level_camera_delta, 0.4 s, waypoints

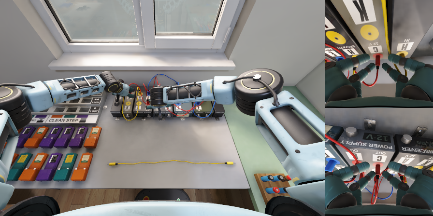R -22 554 443, -4 85 53, -99 3 -13, 32, tips 19 -24 109, 19 25 109, -19 16 131, -19 -16 132. L -208 551 519, 9 86 50, -98 1 18, 32, tips 19 24 109, 19 -24 109, -19 -16 131, -19 15 132. Base. Head 0 53. Camera 637, 0 80 60, 100 0 0

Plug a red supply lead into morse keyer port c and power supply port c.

R508500501500459500499t500500500i500499500m500500500r500502499 L500500500500500500501i500500500m500500500r500500500 B500500500
